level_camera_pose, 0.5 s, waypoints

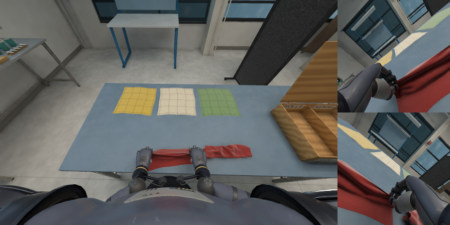R 135 676 187, 0 93 36, 1 -36 93, 0, tips 16 43 122, 22 56 125, 4 55 124, -13 53 122, -28 55 109. L -108 676 184, 1 93 37, -1 37 -93, 0, tips 16 -43 123, 21 -56 125, 4 -53 124, -13 -50 122, -27 -52 110. Base. Head 0 54. Camera 715, 0 81 58, 100 0 0
R534669297500593536501464593000t500500500i500500500m500500500r500500500l500500500 L473669296501593537499537407000t500500500i500500500m500500500r500500500l500500500 B500500500 E500500

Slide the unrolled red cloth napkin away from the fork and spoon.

R534671296500593537501463593000t500504498i499495498 L473671295501593537499537407000t500493498i500506498m500502499
